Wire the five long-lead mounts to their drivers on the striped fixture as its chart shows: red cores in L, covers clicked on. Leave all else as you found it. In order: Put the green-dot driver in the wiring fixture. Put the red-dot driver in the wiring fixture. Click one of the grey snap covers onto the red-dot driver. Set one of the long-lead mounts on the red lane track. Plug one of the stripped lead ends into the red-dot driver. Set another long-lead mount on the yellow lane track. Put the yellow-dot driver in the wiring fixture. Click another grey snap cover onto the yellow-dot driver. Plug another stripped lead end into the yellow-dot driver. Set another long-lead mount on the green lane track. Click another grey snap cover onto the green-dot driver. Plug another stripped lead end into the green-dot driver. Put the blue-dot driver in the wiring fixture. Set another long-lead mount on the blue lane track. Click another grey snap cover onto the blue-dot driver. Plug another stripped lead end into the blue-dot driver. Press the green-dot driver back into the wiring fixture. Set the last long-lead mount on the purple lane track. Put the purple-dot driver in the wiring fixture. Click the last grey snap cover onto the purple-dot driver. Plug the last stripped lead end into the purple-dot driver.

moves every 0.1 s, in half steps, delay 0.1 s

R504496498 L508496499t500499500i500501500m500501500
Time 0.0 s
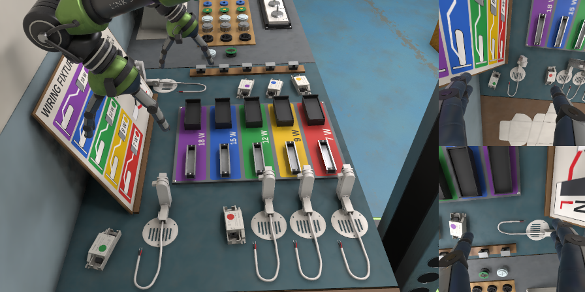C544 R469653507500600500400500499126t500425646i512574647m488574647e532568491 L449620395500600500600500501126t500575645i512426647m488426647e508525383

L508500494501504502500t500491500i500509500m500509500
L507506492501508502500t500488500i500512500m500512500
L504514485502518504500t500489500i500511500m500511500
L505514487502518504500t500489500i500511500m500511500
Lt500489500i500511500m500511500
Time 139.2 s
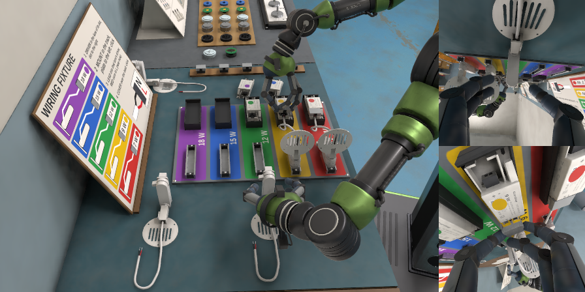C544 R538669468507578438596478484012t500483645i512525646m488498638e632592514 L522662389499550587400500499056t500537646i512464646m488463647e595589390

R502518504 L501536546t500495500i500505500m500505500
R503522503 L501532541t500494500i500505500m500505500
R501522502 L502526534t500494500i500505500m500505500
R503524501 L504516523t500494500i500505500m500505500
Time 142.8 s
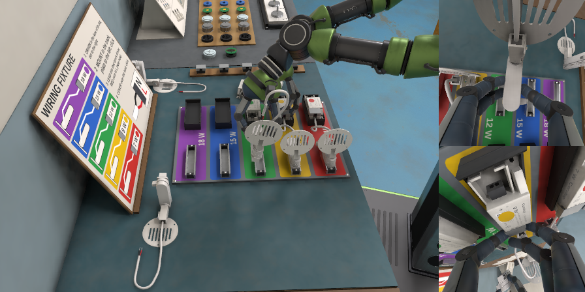C544 R538673469507578437596478484011t500486644i512528648m488501639e629591513 L518654425493587452400491499019t500520644i512483646m488484646e616594413

hold
L504498500500500496500
hold
hold
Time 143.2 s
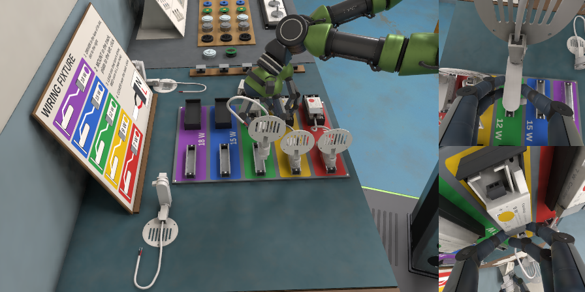C544 R538673469507578437596478484011t500486644i512528648m488501639e629591513 L520653425500587450400500499019t500520644i512483646m488484646e615594414

hold
hold
R507502501t500520489i500472491m500498500
Rt500508497i500489498m500499500
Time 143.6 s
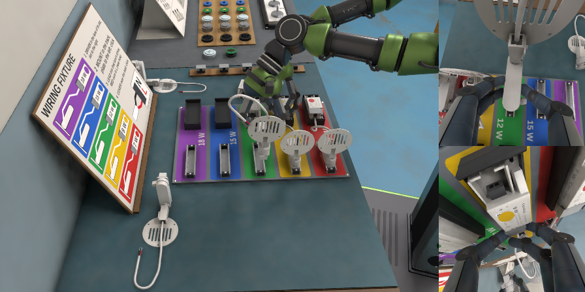C544 R538673469507578437596478484011t500486644i512528648m488501639e629591513 L520653425501587450400501499019t500520644i512483646m488484646e614594414

Rt500499500i500501500m500501500
Rt500498500i500502500m500502500
R507500501t500498500i500503500m500504501 L503498501498500501500
R505494502t500497500i500504500m500505501
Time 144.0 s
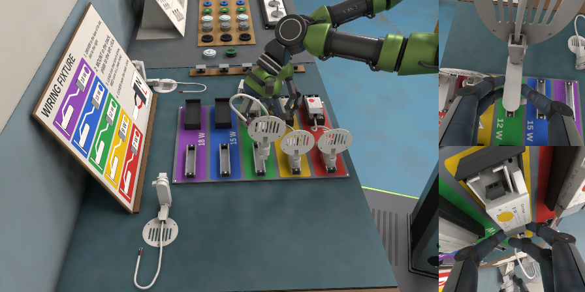C544 R538673469507578437596478483015t500483644i512529648m488500638e629591513 L520653425501587450400501499019t500520644i512483646m488484646e614594414

R504480505t500486500i500509499m500524506
R498464510t500477500i500512499m500531507
R488452532i500508499m500528506
R479450560t500490501i500502500m500517503
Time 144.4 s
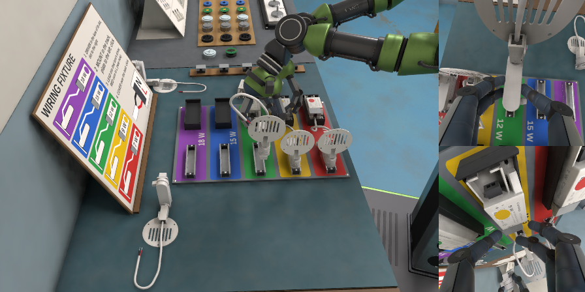C544 R538671469507578438596478483040t500471645i512537647m488518643e631592514 L520653425501586450400500499019t500520644i512483646m488484646e614594414

R469458595500502500500t500499501i500497500m500508501
R459466624m500504501
R454472641
R454476650
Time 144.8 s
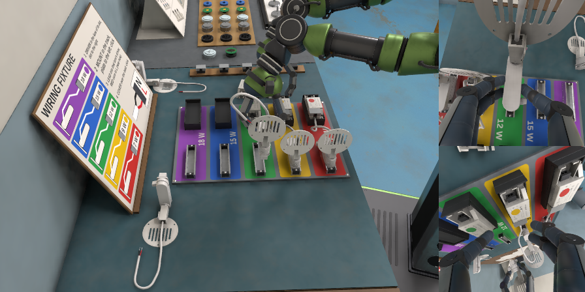C544 R534663483506578438596478482058t500462645i512538647m488535646e630592517 L520653425501587450400500499019t500520644i512483646m488484646e614594414

R457478653502500499500m500501500 L502498499
R458478655
R460476654501500502500
R462474653 Lt500474488i500525488m500524488
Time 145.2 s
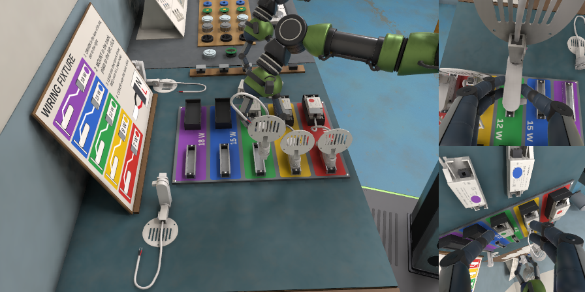C544 R526660508506578438596478482058t500462646i512537647m488537647e621588524 L520653425501586450400500499019t500520644i512483646m488484646e614594414

R467474645502500504500
R473474629
R482480596503502503500
R491486561
